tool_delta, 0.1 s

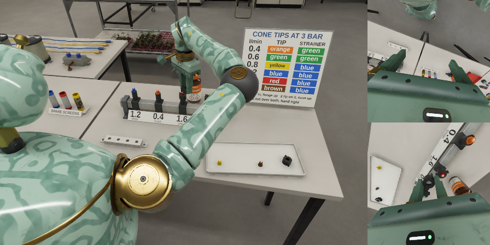R -9 494 749, 0 100 -1, -59 1 81, 28. L -482 303 513, -1 100 1, -100 -1 5, 110. Base. Camera 674, -2 66 75, 100 4 0

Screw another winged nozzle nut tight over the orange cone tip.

R523561493499500448494 L500500500500500500500 B500500500
